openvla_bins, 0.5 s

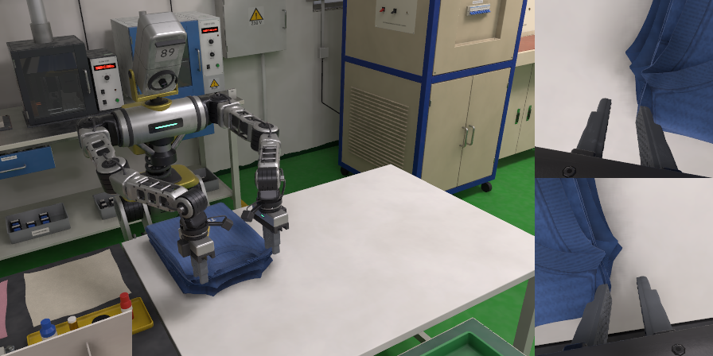R -173 252 1284, 5 91 40, 54 32 -78, 28. L 13 192 1389, 6 91 40, -54 -31 78, 28. Base. Camera 854, -3 -90 -43

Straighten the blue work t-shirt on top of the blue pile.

128 125 127 126 129 127 64 128 126 126 125 128 127 64 128 128 128
